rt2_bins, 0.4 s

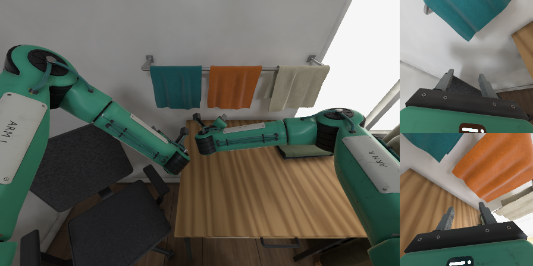R 721 -93 1007, 91 -33 -25, 1 -57 82, 60. L 639 176 1004, 86 47 -19, 9 -51 -86, 61. Base. Head 0 41. Camera 140 0 1451, 75 0 -66, 0 -100 0

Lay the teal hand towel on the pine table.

0 143 151 129 96 96 141 108 161 135 128 159 101 109 106 128 128 128 128 128
